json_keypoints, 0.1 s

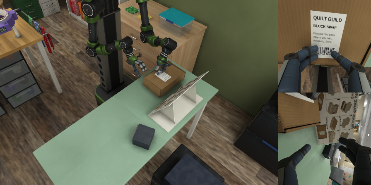R 478 -145 184, 90 -2 -44, 44 -1 90, 70, tips 0 -44 145, 12 43 146, -12 43 146. L 512 24 105, 0 -2 -100, -2 -100 2, 31, tips 0 25 146, 12 -24 147, -12 -23 147. Base. Camera 1198 -904 1204, -45 46 -77, 70 72 2
{"right": {"points": [370.0, -143.6, 237.2, 457.9, -145.1, 144.0, 497.4, -145.7, 224.5], "thumb": [0.0, -44.0, 145.4], "index": [11.5, 42.8, 146.4], "middle": [-11.5, 42.8, 146.3]}, "left": {"points": [512.5, 26.1, 225.1, 512.0, -1.5, 105.6, 512.8, 49.6, 104.7], "thumb": [0.0, 24.7, 145.6], "index": [11.5, -23.7, 146.6], "middle": [-11.5, -23.3, 146.5]}, "base": [0.0, 0.0, 0.000]}

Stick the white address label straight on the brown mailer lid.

{"right": {"points": [369.9, -143.7, 236.5, 457.8, -145.3, 143.1, 497.5, -145.8, 224.0], "thumb": [0.0, -44.3, 145.4], "index": [11.5, 43.2, 146.4], "middle": [-11.5, 43.2, 146.3]}, "left": {"points": [509.8, 25.8, 222.4, 509.0, -1.4, 102.8, 509.8, 49.0, 102.0], "thumb": [0.0, 25.1, 145.3], "index": [11.5, -23.5, 146.5], "middle": [-11.5, -23.0, 146.5]}, "base": [0.0, -0.2, 0.000]}
